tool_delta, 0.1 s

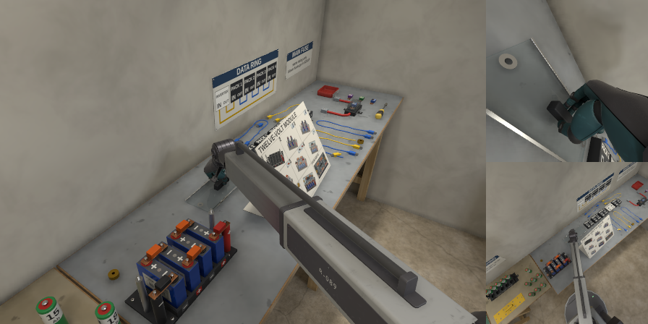R -87 738 981, 35 90 25, -80 15 58, 15, tips 15 33 121, 23 64 122, 6 64 122, -8 29 71, -16 31 62. Base. Camera 762, 0 55 83, 100 0 0

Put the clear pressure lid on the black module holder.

R494498491501500500485t502520491i499490497m500489495r500499496l500500497 B500500500
